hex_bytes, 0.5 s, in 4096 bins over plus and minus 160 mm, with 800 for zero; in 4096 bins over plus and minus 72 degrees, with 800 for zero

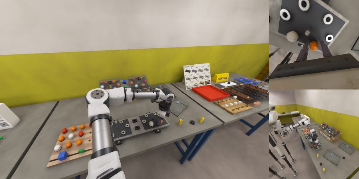R 182 521 418, 0 100 1, 55 0 84, 42. Base. Camera 582, 0 53 85, 100 0 0

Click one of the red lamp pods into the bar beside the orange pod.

8327E068C8017FF7F99E2800800800
